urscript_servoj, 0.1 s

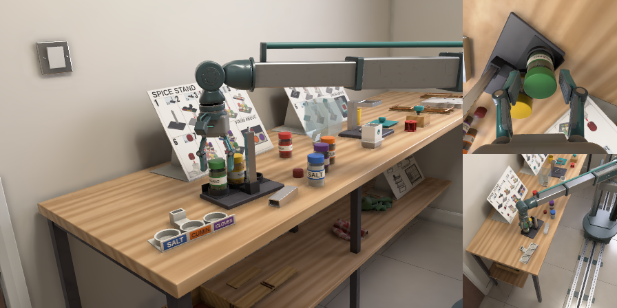R joints 39 94 244 232 0 -94 110, 772 -592 88, 0 -1 -100, 51 -86 0, 57. Torso joints 623. Base. Camera 1442 120 391, -69 -67 -27, -68 73 -7
servoj([0.6846, 1.6383, 0.244, 0.232, -0.0083, -1.6371, 1.9256])
rq_move(104)
set_torso([0.623])
set_base([0.000, 0.000, 0.0000])

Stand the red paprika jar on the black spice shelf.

servoj([0.6845, 1.6415, 0.244, 0.232, -0.0084, -1.6400, 1.9256])
